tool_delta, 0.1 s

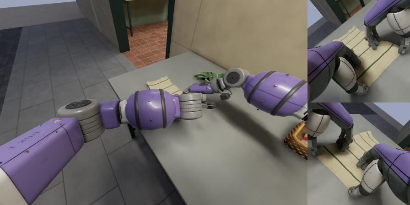R 190 447 389, -10 99 -5, -78 -5 62, 56, tips 15 11 124, 21 82 126, 4 82 125, -12 83 122. L 106 447 335, 8 99 7, 25 5 -97, 55, tips 14 -12 124, 21 -82 126, 4 -82 125, -13 -82 122. Base. Head 0 49. Camera 463, 0 75 66, 100 0 0

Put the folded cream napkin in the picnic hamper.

R500500506500500500495t500504500i500497500m500498500r500496500 L500500505500500500497t501499500i500502500m500502500r500501500 B500500500
